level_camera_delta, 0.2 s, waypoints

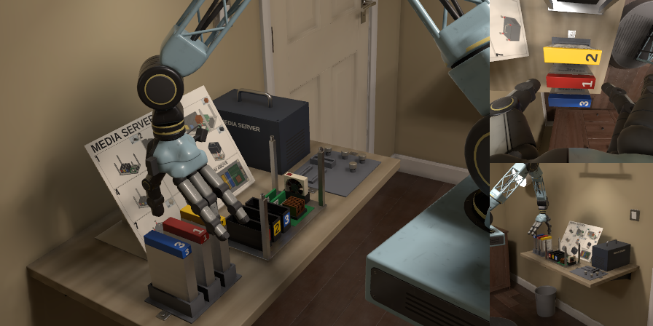R -169 611 974, 2 100 -1, 81 -2 -58, 117, tips 0 -71 176, 30 125 157, 0 69 179, -30 123 159. Base. Camera 796, -4 46 89, 100 8 0

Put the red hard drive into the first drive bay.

R500518499500500500499t500499500i500500500m500500500r500503497
